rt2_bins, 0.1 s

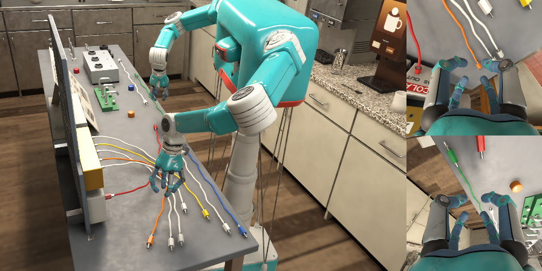R 331 -291 132, -5 -23 -97, 56 -81 16, 37, tips 0 -25 123, 26 0 123, 0 25 123, -25 0 123. L 399 361 131, 16 18 -97, -99 -2 -17, 37, tips 0 25 123, 25 0 123, 0 -25 123, -25 0 123. Base. Camera 535 1246 881, -23 -82 -52, -97 23 6

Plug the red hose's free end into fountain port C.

0 128 128 128 128 128 128 180 128 128 128 128 128 128 128 128 128 128 128 128 128 128 128 128 128 128 179 128 128 128 128 128 128 128 128 128 128 128 128 129 126 138
